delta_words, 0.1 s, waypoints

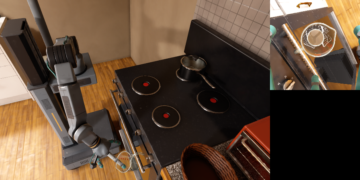R -102 832 367, 50 86 -8, -62 42 67, 142, tips 0 -82 146, 71 41 146, -71 41 146. Camera 1656, 0 69 72, 100 0 0

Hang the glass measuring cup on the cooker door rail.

done
